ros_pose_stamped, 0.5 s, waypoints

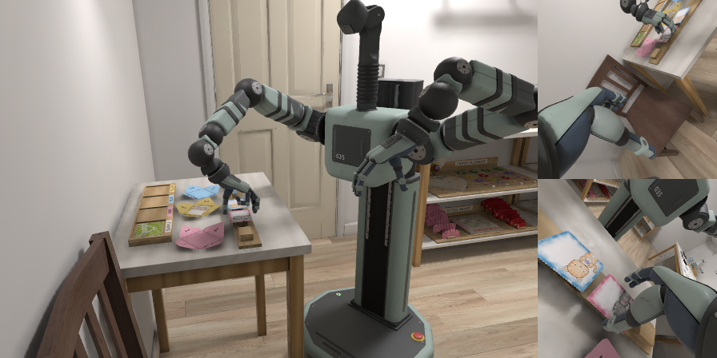R 493 -110 49, 1 0 -100, -85 53 -1, 72, tips 13 -3 104, 20 82 105, 5 81 105, -8 34 55. L 436 305 202, -1 0 -100, -77 64 0, 81, tips 13 10 103, 18 -89 104, 3 -89 105, -11 -90 102. Base. Camera 1106 718 476, -63 -71 -31, -74 67 -3
right_pose: {position: {x: 0.4929, y: -0.1104, z: 0.0490}, orientation: {x: -0.483, y: 0.876, z: -0.003, w: 0.003}}
right_gripper: {position: 0.0722}
right_thumb: {thumb_x: 0.0127, thumb_y: -0.0034, thumb_z: 0.1043}
right_index: {index_x: 0.0203, index_y: 0.0815, index_z: 0.1052}
right_middle: {middle_x: 0.0048, middle_y: 0.0813, middle_z: 0.1053}
right_ring: {ring_x: -0.0084, ring_y: 0.0335, ring_z: 0.0554}
left_pose: {position: {x: 0.4359, y: 0.3050, z: 0.2020}, orientation: {x: 0.425, y: -0.905, z: -0.001, w: 0.004}}
left_gripper: {position: 0.0806}
left_thumb: {thumb_x: 0.0126, thumb_y: 0.0103, thumb_z: 0.1033}
left_index: {index_x: 0.0177, index_y: -0.0890, index_z: 0.1043}
left_middle: {middle_x: 0.0034, middle_y: -0.0895, middle_z: 0.1053}
left_ring: {ring_x: -0.0106, ring_y: -0.0901, ring_z: 0.1021}
base: {forward: 0.0000, left: 0.0000, turn_left: 0.000}

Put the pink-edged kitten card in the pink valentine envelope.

right_pose: {position: {x: 0.4943, y: -0.1110, z: 0.0264}, orientation: {x: -0.483, y: 0.876, z: -0.003, w: 0.003}}
right_thumb: {thumb_x: 0.0128, thumb_y: -0.0034, thumb_z: 0.1044}
right_index: {index_x: 0.0203, index_y: 0.0816, index_z: 0.1052}
right_middle: {middle_x: 0.0048, middle_y: 0.0815, middle_z: 0.1053}
right_ring: {ring_x: -0.0084, ring_y: 0.0335, ring_z: 0.0545}
left_pose: {position: {x: 0.4363, y: 0.3045, z: 0.2019}, orientation: {x: 0.425, y: -0.905, z: 0.003, w: 0.004}}
base: {forward: -0.0002, left: 0.0002, turn_left: 0.000}
